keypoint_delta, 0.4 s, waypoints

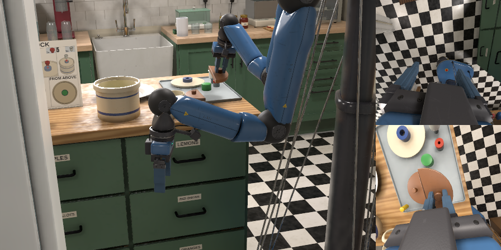R 127 507 2057, -14 94 32, 98 9 15, 21. L -85 605 1205, -4 100 -1, 10 1 99, 94. Base. Camera 638, -1 35 94, 100 3 0

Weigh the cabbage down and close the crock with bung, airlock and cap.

R378452440488497487441492496 L500500500 B500500500
